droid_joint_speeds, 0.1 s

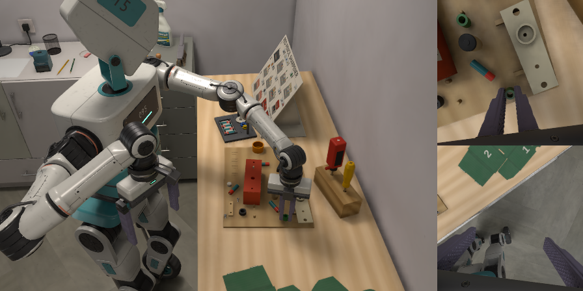R joints 125 69 -91 119 -62 111 -104, 330 -310 301, 0 0 -100, -36 -93 0, 128. L joints 88 -3 -109 37 -76 77 135, 602 41 31, 0 0 -100, 99 12 0, 17. Torso joints 394. Base. Camera 722 -875 1094, -27 72 -64, 94 34 -3

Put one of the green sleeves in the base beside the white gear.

[0.00, -0.01, 0.00, 0.00, 0.01, 0.00, 0.01, 0.00, 0.37, 0.54, 0.02, 1.01, 0.01, 0.04, 0.50, 0.94, 0.000, 0.000, 0.000, 0.00]
